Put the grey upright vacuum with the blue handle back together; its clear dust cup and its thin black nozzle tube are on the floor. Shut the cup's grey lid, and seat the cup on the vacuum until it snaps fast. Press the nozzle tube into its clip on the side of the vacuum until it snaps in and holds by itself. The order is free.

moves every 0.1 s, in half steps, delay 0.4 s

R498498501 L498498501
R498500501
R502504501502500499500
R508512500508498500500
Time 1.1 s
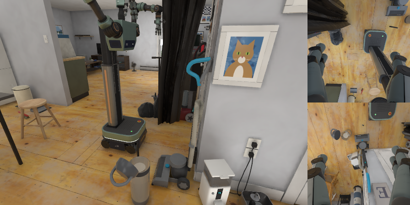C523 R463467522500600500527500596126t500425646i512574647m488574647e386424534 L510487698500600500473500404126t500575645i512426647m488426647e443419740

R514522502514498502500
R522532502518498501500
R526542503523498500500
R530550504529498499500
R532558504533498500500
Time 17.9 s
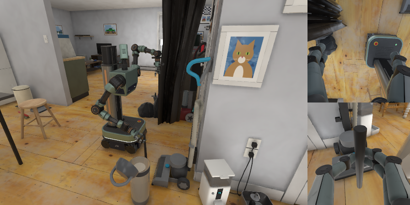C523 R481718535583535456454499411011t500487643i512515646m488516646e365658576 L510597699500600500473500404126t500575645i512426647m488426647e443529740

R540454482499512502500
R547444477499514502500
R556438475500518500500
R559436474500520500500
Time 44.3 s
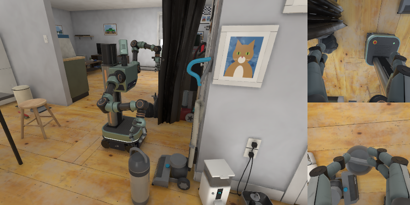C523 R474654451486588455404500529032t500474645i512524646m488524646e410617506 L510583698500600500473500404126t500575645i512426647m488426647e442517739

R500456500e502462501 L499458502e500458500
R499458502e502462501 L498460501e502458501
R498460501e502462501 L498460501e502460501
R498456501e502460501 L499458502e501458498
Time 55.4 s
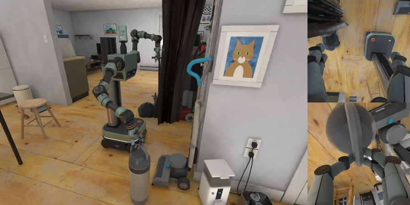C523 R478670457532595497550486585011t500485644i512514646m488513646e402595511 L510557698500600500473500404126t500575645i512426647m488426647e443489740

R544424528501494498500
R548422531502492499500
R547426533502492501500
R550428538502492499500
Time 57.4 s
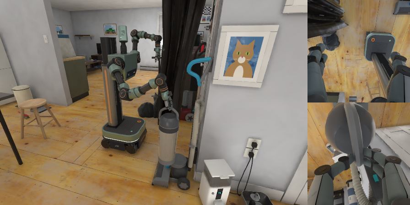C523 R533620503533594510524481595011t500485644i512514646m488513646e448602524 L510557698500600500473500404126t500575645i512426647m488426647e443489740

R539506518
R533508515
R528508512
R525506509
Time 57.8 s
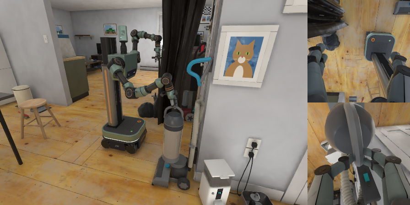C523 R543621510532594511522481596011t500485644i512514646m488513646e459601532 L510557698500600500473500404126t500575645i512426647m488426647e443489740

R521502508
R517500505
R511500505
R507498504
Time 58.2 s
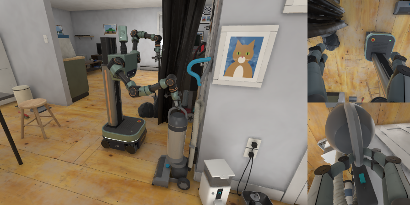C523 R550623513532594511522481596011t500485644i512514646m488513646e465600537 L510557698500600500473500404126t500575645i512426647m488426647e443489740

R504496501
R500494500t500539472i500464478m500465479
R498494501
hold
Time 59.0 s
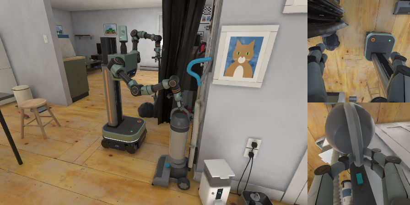C523 R555625514532594511522481596011t500485644i512514646m488513646e469598539 L510557698500600500473500404126t500575645i512426647m488426647e443489741

R498496501
hold
hold
hold
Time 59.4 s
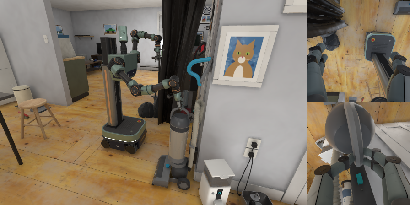C523 R555625514532594511522481596011t500485644i512514646m488513646e469598539 L510557698500600500473500404126t500575645i512426647m488426647e443489741

hold
hold
R500494500
R502494501
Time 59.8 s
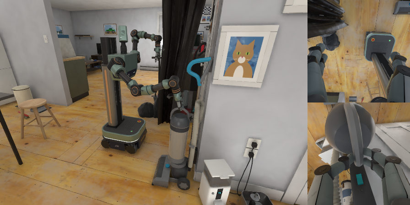C523 R555626514532594511522481596011t500485644i512514646m488513646e468598539 L510557698500600500473500404126t500575645i512426647m488426647e443489741

R504494501
R504494501
R504494501
R506494500
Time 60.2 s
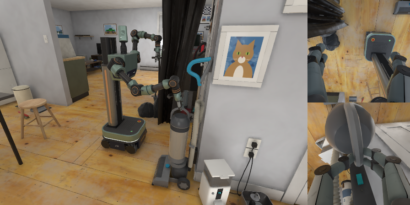C523 R556626514532594511522481596011t500485644i512514646m488513646e469598539 L510557698500600500473500404126t500575645i512426647m488426647e443489741

R508494500
R508494502
R506496502
R504496501
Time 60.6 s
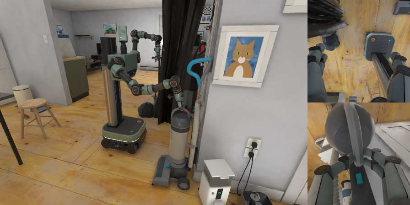C523 R557626514532594511522481596011t500485644i512514646m488513646e470597540 L510557698500600500473500404126t500575645i512426647m488426647e443489741

R502494501
R502494501
hold
hold
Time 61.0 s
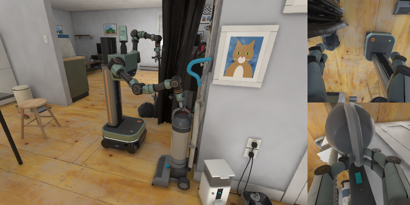C523 R559626514532594511522481596011t500485644i512514646m488513646e471595540 L510557698500600500473500404126t500575645i512426647m488426647e443489741

R498496499
R498500499
R498502501
R498500501
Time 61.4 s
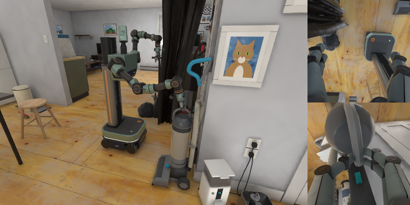C523 R560626514532594511522481596011t500485644i512514646m488513646e472594541 L510557698500600500473500404126t500575645i512426647m488426647e443489741

hold
hold
R496498501
R496500501
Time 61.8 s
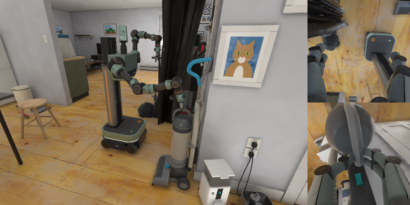C523 R560628514532594511522481596011t500485644i512514646m488513646e472594541 L510557698500600500473500404126t500575645i512426647m488426647e443489741

hold
Rt500539473i500464477
hold
hold
R498494499
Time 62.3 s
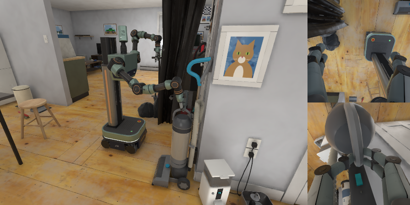C523 R560628514533594511522481596011t500485644i512514646m488513646e472595541 L510557698500600500473500404126t500575645i512426647m488426647e443489741

hold
hold
hold
hold
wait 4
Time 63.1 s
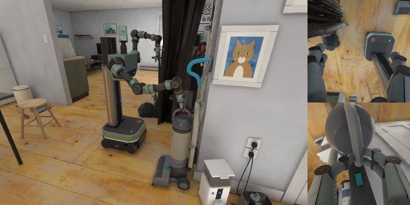C523 R560628514532594511522481596011t500485644i512514646m488513646e472594541 L510557698500600500473500404126t500575645i512426647m488426647e443489740

R498498501t500522489i500480491m500480491
Rt500501500i500499500m500499500
Rt500499500i500501500m500501500
Rt500498500i500503500m500503500
Rt500497499i500503499m500503499
Rt500492500i500509500m500510500
Rt500487501i500511500m500511500
Rt500486501
Rt500489501
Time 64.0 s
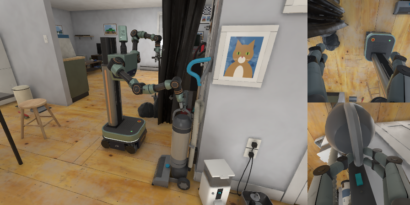C523 R560628514532594511522481596017t500482644i512517647m488516646e472595541 L510557698500600500473500404126t500575645i512426647m488426647e443489740

Rt500499500
R498502499t500503500
R496512499
R494522498
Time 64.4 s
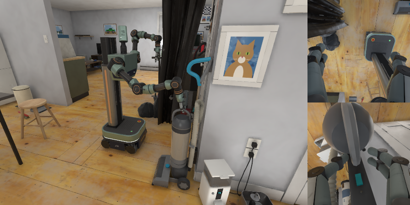C523 R560628514532594511522481596040t500469645i512527646m488526646e472595541 L510557698500600500473500404126t500575645i512426647m488426647e443489740

R495526497
R493528496
R493528496
R493524496
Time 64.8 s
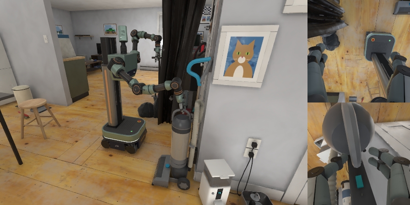C523 R560630514532594511522481596041t500470645i512528646m488527646e471595541 L510557698500600500473500404126t500575645i512426647m488426647e443489740

R492520498
R496516499
R498512499
R498512501
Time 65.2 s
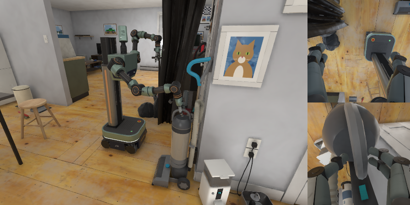C523 R559636513532594511522481596040t500470645i512528646m488527646e470597541 L510557698500600500473500404126t500575645i512426647m488426647e443489740

R498518501t500500501
R499524502
R499528504t500498502
R497534503t500495502
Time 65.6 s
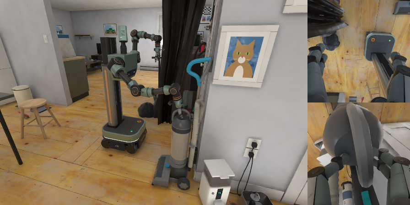C523 R558639513533594511522481596039t500471645i512528646m488527646e469599541 L510557698500600500473500404126t500575645i512426647m488426647e443489740

R497538505t500494503
R496540507t500492503
Rt500490504
Rt500489504
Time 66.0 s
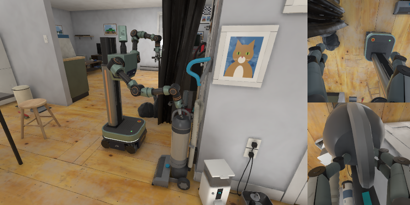C523 R558640512533594509522483596035t500476644i512528646m488527646e469599541 L510557699500600500473500404126t500575645i512426647m488426647e443489740

Rt500488505
Rt500487505
R497532505t500486505
R497524503506498502500t500485504
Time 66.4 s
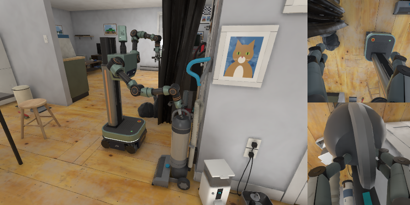C523 R558640512534594508522484596034t500477643i512528646m488527646e469599541 L509557699500600500473500404126t500575645i512426647m488426647e443489740

R496508501504500501500t500485504
R494486498502500501500t500485504
R490462497500500500500t500486503
R485440500t500496500
R481426503t500507498
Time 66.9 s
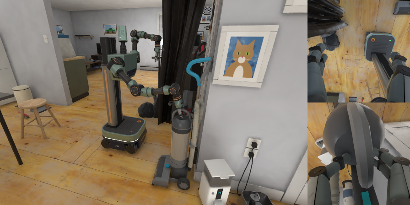C523 R558640512534594508522484596036t500474645i512528646m488527646e469599541 L510557699500600500473500404126t500575645i512426647m488426647e443489740

R478426505t500510497
R474432497500500500500t500512496i500494499m500494499
R467440485t500503498i500501500m500502500
R458450470t500498500i500505501m500505501
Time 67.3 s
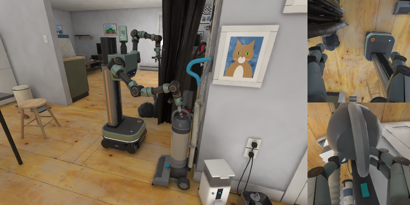C523 R557633512533594508522484596050t500460648i512528646m488527646e468600540 L510557698500600500473500404126t500575645i512426647m488426647e443489740

R448462453i500506501
R443470443t500495500i500507500m500507500
R442474439t500496500m500504500
R448478445t500496500i500504500m500504500
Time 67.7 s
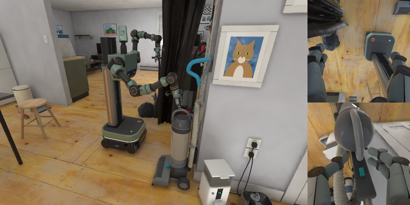C523 R551618511534594507522484596036t500472645i512525646m488525646e466598536 L510557698500600500473500404126t500575645i512426647m488426647e443489740

R459484458
R474488474
R489494489i500501500
hold
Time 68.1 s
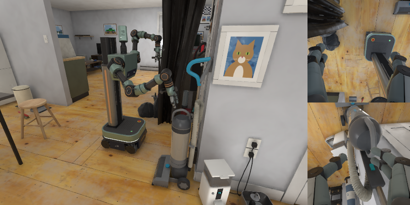C523 R539611500534594508522484596050t500466645i512533647m488533647e458596526 L510557698500600500473500404126t500575645i512426647m488426647e443489740

hold
hold
R498498501
hold
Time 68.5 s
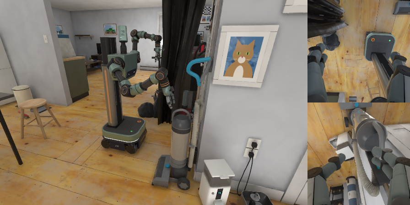C523 R533609493534594508522484596054t500464645i512535647m488535647e453594521 L510557698500600500473500404126t500575645i512426647m488426647e443489740

hold
hold
hold
hold
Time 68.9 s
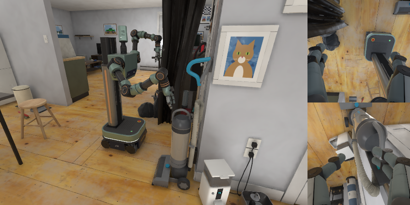C523 R533609493534594508522484596054t500464645i512535647m488535647e453594521 L510557698500600500473500404126t500575645i512426647m488426647e443489740

hold
hold
hold
hold
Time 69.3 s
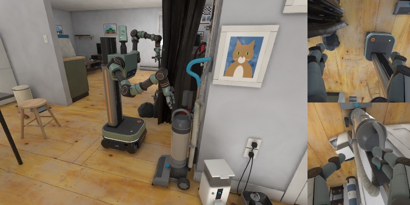C523 R533609493534594508522484596054t500464645i512535647m488535647e453594521 L510557698500600500473500404126t500575645i512426647m488426647e443489740

done
